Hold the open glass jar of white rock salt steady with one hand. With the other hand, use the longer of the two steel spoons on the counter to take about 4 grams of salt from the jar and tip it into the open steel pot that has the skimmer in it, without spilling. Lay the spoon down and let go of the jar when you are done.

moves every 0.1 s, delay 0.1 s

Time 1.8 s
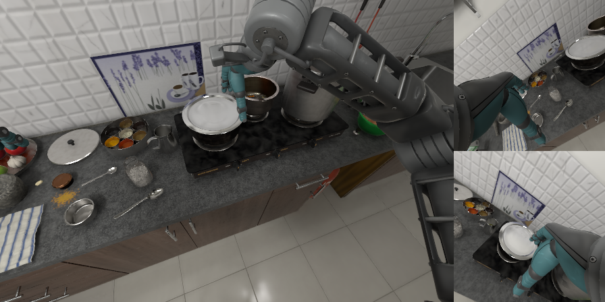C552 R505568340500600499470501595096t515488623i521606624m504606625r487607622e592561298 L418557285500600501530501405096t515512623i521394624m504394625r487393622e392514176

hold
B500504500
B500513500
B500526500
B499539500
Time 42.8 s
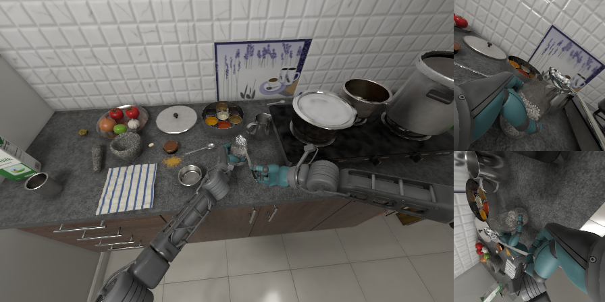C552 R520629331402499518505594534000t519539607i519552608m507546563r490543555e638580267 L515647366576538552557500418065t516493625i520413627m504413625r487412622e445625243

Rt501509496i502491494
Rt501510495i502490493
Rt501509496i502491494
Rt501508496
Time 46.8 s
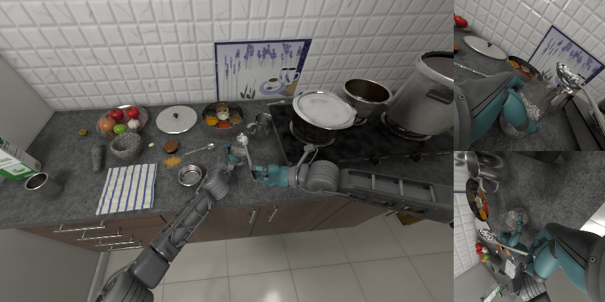C552 R520629331402499518505594534000t518540607i519552608m507546563r490543555e638580267 L515647366576538552557500418065t516493625i520413627m504413625r487412622e445625243

R500495501495500499500
R500492501492500498500t503518488i505482486
R500490501490500497500
R500489500489500496500
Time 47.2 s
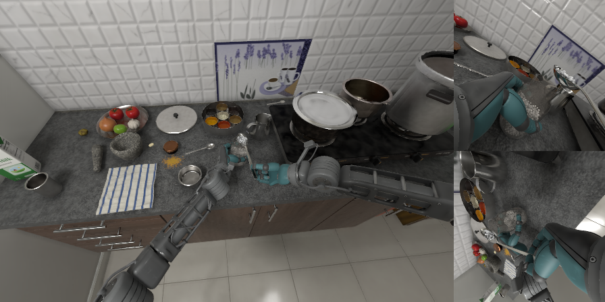C552 R520627331402501518506596528000t518540607i519552608m507546563r490543556e637579267 L515647366576538552557500418065t516493625i520413627m504413625r487412622e445625243

R500488500488500497500e496494506
R499489501487499497500
R499489502487499497500
R500489502488500496500
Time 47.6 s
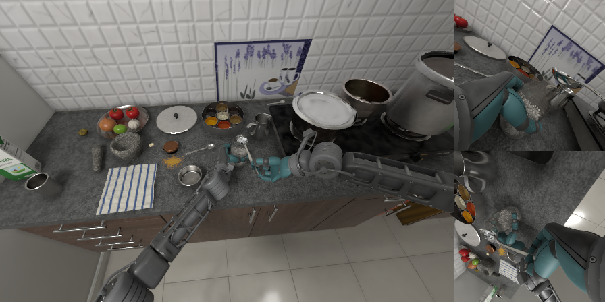C552 R520623331402509517511599511000t518540607i519552608m507546563r490543556e636577269 L514647366576538552557500418065t516493625i520413627m504413625r487412622e446625243

R500489503488500496500
R499490504488500497500
R498490505488500497500
R498490505488500497500
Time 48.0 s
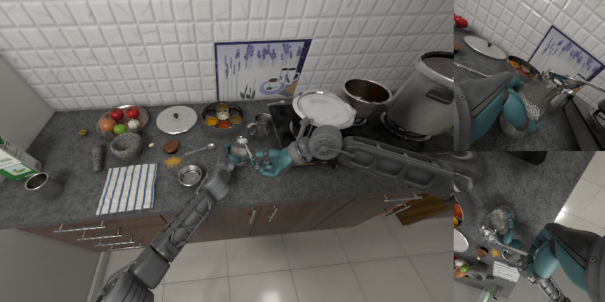C552 R520619332403517514516598492000t518540607i519552608m507546563r490543556e633577273 L515647366576538552557500418065t516493625i520413627m504413625r487412622e446625243

R498490506488500497500
R498490506488500496500
R498491507487500496500
R498492508487500497500
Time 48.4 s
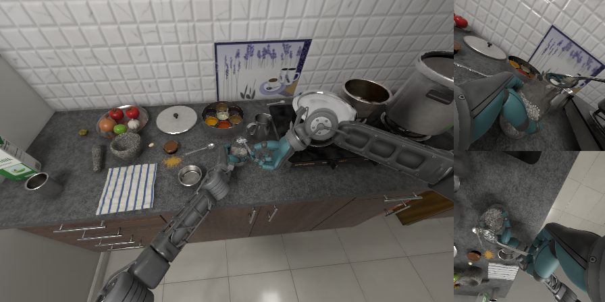C552 R519614335404525510522594472000t518540607i519552608m507546563r490543556e628577279 L515647366576538552557500418065t516493625i520413627m504413625r487412622e446625243

R498491508488500497500
R497492508489501497500
R496493508490503497500
R495495507491504498500e490494509
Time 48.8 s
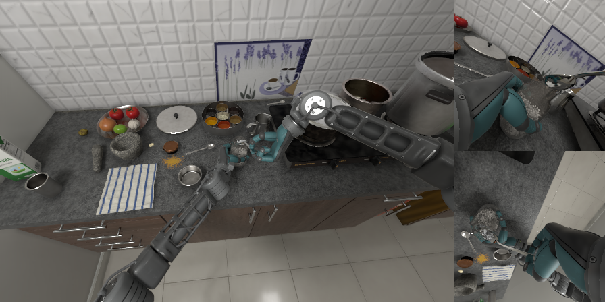C552 R518611338405531505526585455000t518540607i519552607m507546563r490543556e622576285 L515647366576538552557500418065t516493625i520413627m504413625r487412622e446625243

R494496506493505499500e492494507
R495495506494505499500e492499506
R494496505493505499500
R494497506493506499500
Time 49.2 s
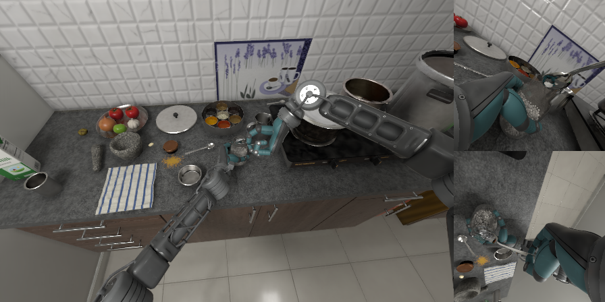C553 R512607342407535508524579443000t518540607i519552607m507546563r490543556e614573289 L511646368576538552556500417065t516493625i520413627m504413625r487412622e442624245

R495496506494505499500
R496496504495504499500
R497498503496503499500
R498499502498502499500t502517489i504483487
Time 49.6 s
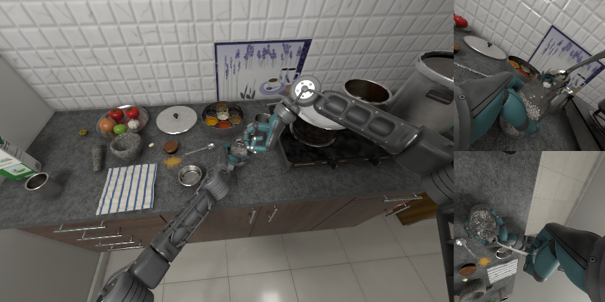C552 R514607343408537511521572434000t518540607i519552607m507546563r490543556e615575291 L515647366576538552557500418065t516493625i520413627m504413625r487412622e446625243

R499499501499501500500t501513492i503487490m500500499r500500499
Rt501508496i502491494
hold
hold
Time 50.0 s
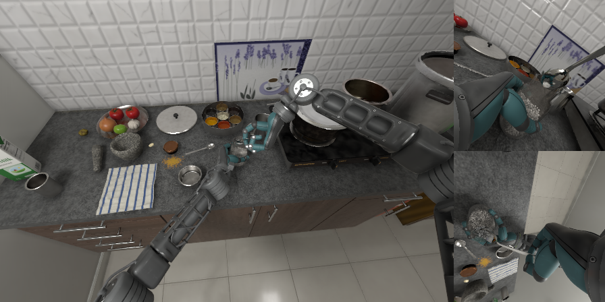C552 R513607344408538512520571432000t518540607i519552607m507546562r490543556e614575291 L515647366576538552557500418065t516493625i520413627m504413625r487412622e446625243

hold
hold
hold
hold
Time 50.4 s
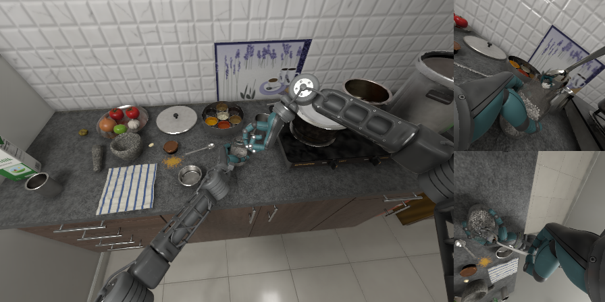C552 R513607344408538512520571432000t518539607i519552608m507546562r490543555e614575291 L515647366576538552557500418065t516493625i520413627m504413625r487412622e446625243

hold
hold
hold
hold
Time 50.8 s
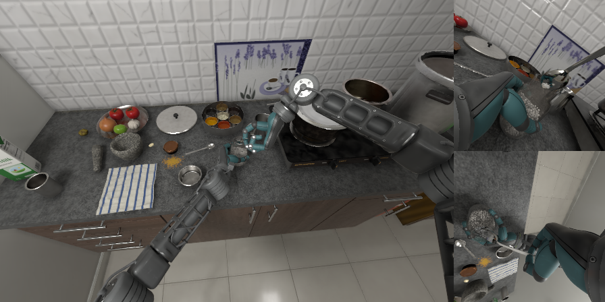C552 R513607344408538512520571432000t518539607i519552608m507546562r490543555e614575291 L514647366576538552557500418065t516493625i520413627m504413625r487412622e445625243

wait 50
R501501500501500500500
R502501499502498500500
R503502497503496500500
R505503496505495501500
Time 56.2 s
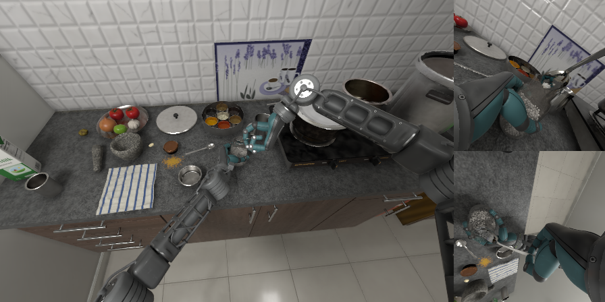C552 R513607343408537511521572434000t518539607i519552608m507546562r490543555e614575291 L515647366576538552557500418065t516493625i520413627m504413625r487412622e446625243

R506504495507494501500
R507504494508493501500
R507505494508493502500
R506506493509493502500
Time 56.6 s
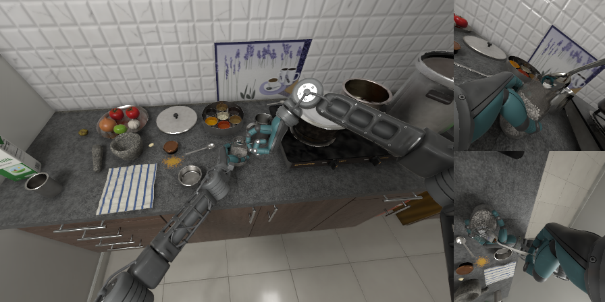C552 R515609341407536507525577441000t518539607i519552608m507546562r490543555e617575289 L515647366576538552557500418065t516493625i520413627m504413625r487412622e445625243

R505507491512496502500
R504507490514499504500
R503508490514500504500
R503509491514500504500
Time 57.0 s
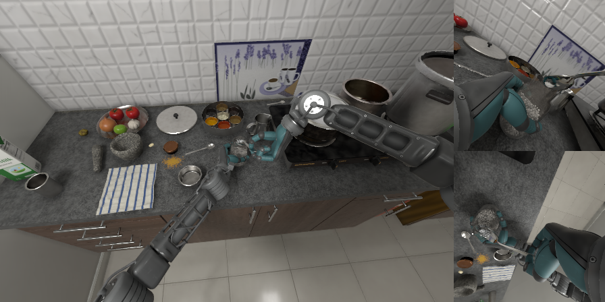C552 R518612337405530506525587459000t518539607i519552608m507546562r490543555e623576284 L514647366576538552557500418065t516493625i520413627m504413625r487412622e445625243

R502510492515500504500
R502510493515500504500
R502510493514500504500
R502511494514500504500
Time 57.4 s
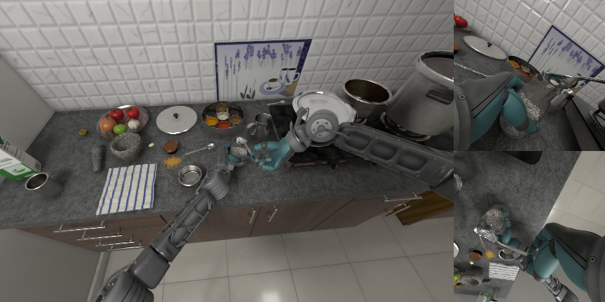C552 R519615334403523512520596479000t518539607i519552608m507546562r490543555e630577277 L515647366576538552557500418065t516493625i520413627m504413625r487412622e445625243

R501512496515500504500
R500513498515500504500
R500513498514500504500
R501513499514500504500
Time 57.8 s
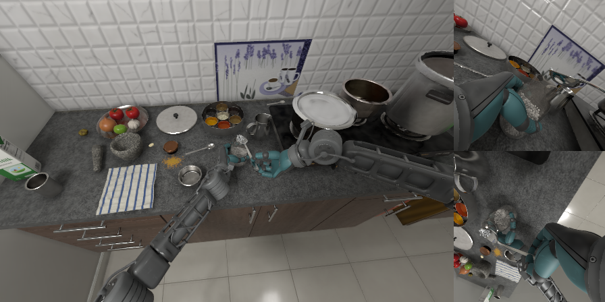C552 R519620332402514516514599501000t518539607i519552608m507546562r490543555e635578271 L515647366576538552557500418065t516493625i520413627m504413625r487412622e445625243

R501513499515500504500
R500514498515500503500
R500513498513500503500
R500510499511500503500
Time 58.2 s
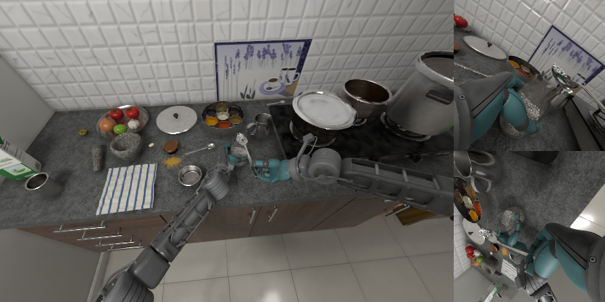C552 R520626332402505518509597522000t518539607i519552608m507546562r490543555e637579268 L515647366576538552557500418065t516493625i520413627m504413625r487412622e445625243

R500507499507500502500
R500504499504500501500
R500501500502500501500
hold
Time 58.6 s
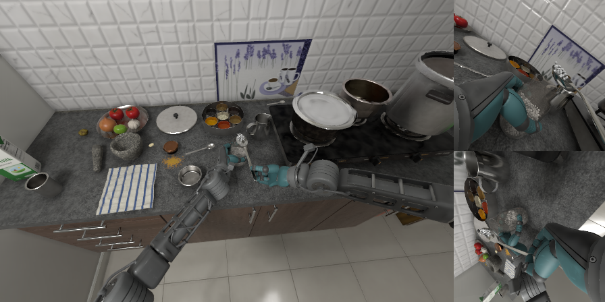C552 R520629331402500518506594533000t518539607i519552608m507546562r490543555e638580267 L514647366576538552557500418065t516493625i520413627m504413625r487412622e445625243

hold
hold
Rt500508495m500500501r500500501
hold
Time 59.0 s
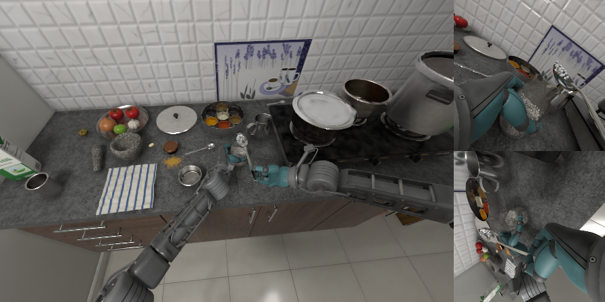C552 R520629331402499518505594534000t518539607i519552608m507546562r490543555e638580267 L515647366576538552557500418065t516493625i520413627m504413625r487412622e446625243

hold
hold
R502496502
R505491504501501500500
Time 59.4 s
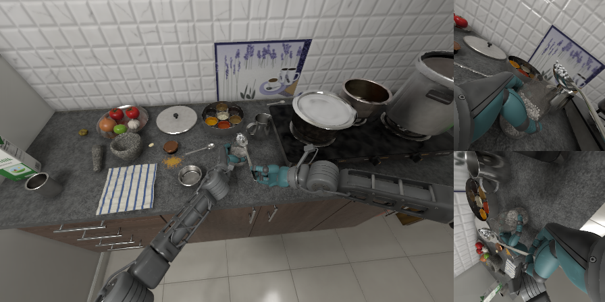C552 R520629331402499518505594534000t518539606i519552608m507546563r490543556e638580267 L515647366576538552557500418065t516493625i520413627m504413625r487412622e446625243

R510483508
R514475510501502500500
R517469513502503500500t500509495i502490493
R520466515502503501500t501511494i503488492
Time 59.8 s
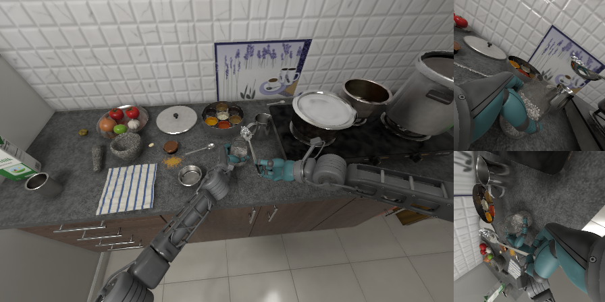C552 R524622334402498520506593535000t518539606i519552608m507546563r490543556e640577264 L514647366576538552557500418065t516493625i520413627m504413625r487412622e446625243

R524465518500506501500t500509495i502490493
R528467519499509501500i502491494
R531472520498513502500t500510494i502489492
R533477520496516502500t500510495i502490493r500500499
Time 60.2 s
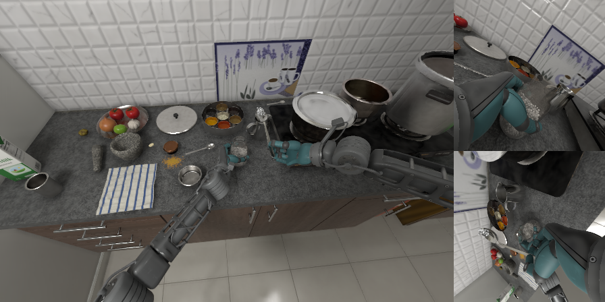C552 R534607342404497528508593535000t518539606i519552608m507546563r490543556e643572258 L514647366576538552557500418065t516493625i520413627m504413625r487412622e445625243

R532481520496517502500t500509495
R531485519495517503500t501511494i502488492
R530488518495517503500t501509495i502490493
R529488518495517502500t501511494i502489492
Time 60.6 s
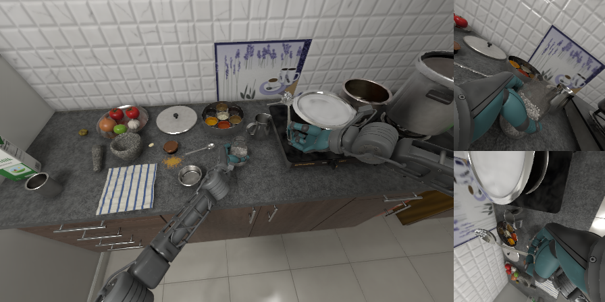C552 R548599352414497551512596526000t518539606i520552608m507546563r490543555e645569253 L514647366576538552557500418065t516493625i520413627m504413625r487412622e445625243

R529487518495517502500t502513492i503487491
R529486518495517502500t502515491i504485489r500500501
R529487519495517502500t502517489i504484487
R529487519495518502500t502519488i504482486
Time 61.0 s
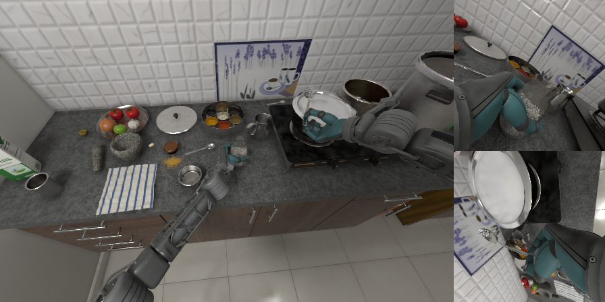C552 R562593360430499571515598515000t518539606i519552607m507546563r490543555e646568251 L514647366576538552557500418065t516493625i520413627m504413625r487412622e446625243

R529487519495518502500
R529487519495517502500
R529487519495517502500
R529486519495517502500
